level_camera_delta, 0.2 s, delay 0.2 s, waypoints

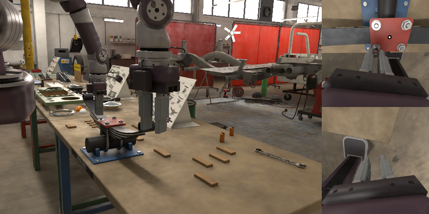R -12 155 562, 0 100 1, 79 0 -62, 28. L -246 254 1115, 0 100 -1, 35 -1 -94, 16. Base. Camera 425, 0 20 98, 100 -2 0

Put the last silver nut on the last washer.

R499500500 L505509501500501500484 B499500500
